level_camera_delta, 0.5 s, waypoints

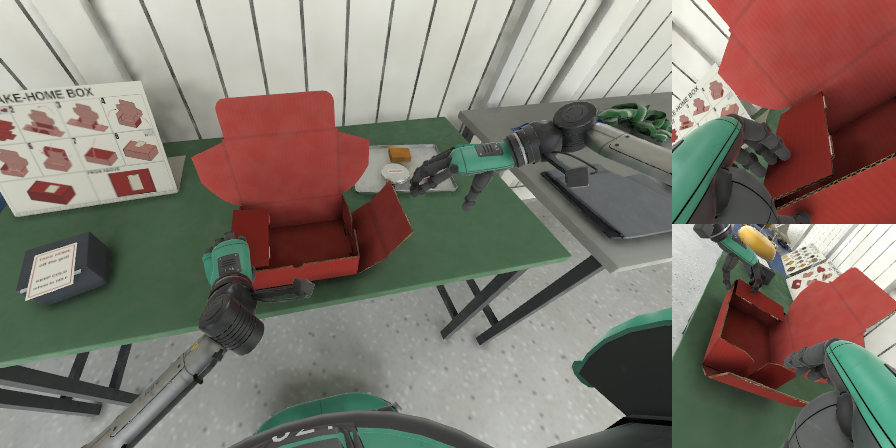R 220 372 380, -28 96 3, -95 -28 10, 96, tips 15 -12 123, 21 106 124, 4 106 126, -12 107 121, -28 103 103. L -184 473 282, -20 90 38, 31 42 -85, 56, tips 15 -15 124, 21 -83 125, 4 -88 125, -13 -79 122, -28 -80 109. Base. Head -11 46. Camera 560, 1 77 64, 100 -1 0

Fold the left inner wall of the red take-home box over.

R499500501500500500500t500501500i500499500m500500500r500500500l500501500 L485515498497489500487t500501500i500502500m500506500r500501500l500499500 B500500500
